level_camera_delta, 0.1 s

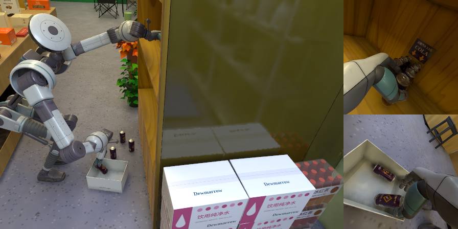R -487 1468 1410, -18 94 29, -27 23 -93, 68, tips 21 14 153, 30 102 155, 6 103 154. L 47 493 1519, 78 49 -38, -44 1 -90, 51, tips 21 -21 153, 30 -92 155, 6 -93 154. Base. Camera 1657, 4 56 83, 100 -7 0

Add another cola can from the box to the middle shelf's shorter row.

R480512500499498496498t500502500i500499500m500500500 L500500500500500500501t500500500i500499500m500499500 B500500500
